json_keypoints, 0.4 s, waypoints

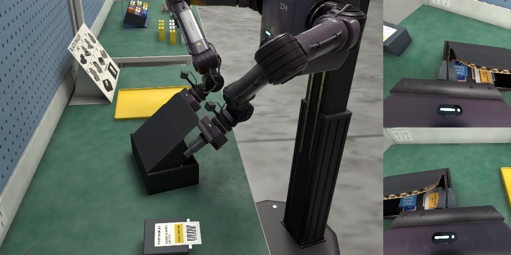R 476 -112 123, 82 -2 -57, -4 -100 -3, 2. L 479 113 125, 82 -1 -58, 1 -100 2, 2. Base. Camera 792 1043 806, -28 -81 -52, -94 34 -1
{"right": {"points": [377.6, -110.1, 192.0, 476.3, -101.1, 123.5, 475.4, -123.1, 122.9]}, "left": {"points": [380.9, 114.0, 194.0, 479.0, 102.3, 125.1, 478.8, 124.3, 124.6]}, "base": [0.0, 0.0, 0.000]}

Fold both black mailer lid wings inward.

{"right": {"points": [377.7, -109.7, 191.5, 476.3, -101.8, 122.9, 475.5, -121.8, 122.3]}, "left": {"points": [381.0, 114.2, 194.3, 479.2, 95.4, 125.5, 478.8, 131.4, 124.6]}}
